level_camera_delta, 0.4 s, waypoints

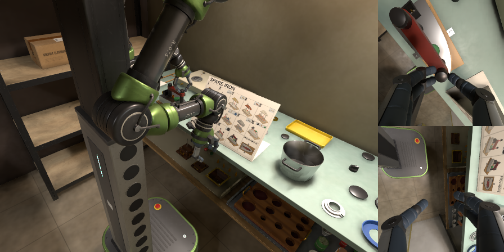R 97 611 668, 22 95 22, 67 -31 67, 49, tips 0 -34 146, 12 32 147, -12 32 147. L -14 630 1240, -1 100 0, 100 1 9, 22, tips 0 22 145, 12 -18 147, -12 -16 147. Base. Camera 775, 3 59 81, 100 -4 0

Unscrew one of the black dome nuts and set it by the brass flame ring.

R500500500500499499501t500500500i500500500m500500500 L500499499499613499497t500498501i500505500m500504500 B500500500
